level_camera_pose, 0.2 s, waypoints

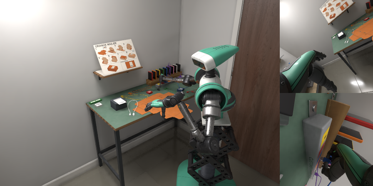R 276 852 2201, 74 38 56, -61 3 79, 4, tips 18 34 106, 18 61 107, 7 45 63, -10 43 56, -22 42 51. L 75 639 1072, -20 96 18, 72 27 -64, 96, tips 15 12 123, 21 -106 124, 4 -106 125, -13 -107 122, -28 -104 102. Base. Camera 1763, -2 42 91, 100 4 0
R569713800574538556439503579004t500500500i500500500m500500500r500500500l500500500 L519660518480596518572527436096t500500500i500500500m500500500r500500500l500500500 B500500500

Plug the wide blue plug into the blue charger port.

R569714800574538556439503579000t500506497i501494497r499500500
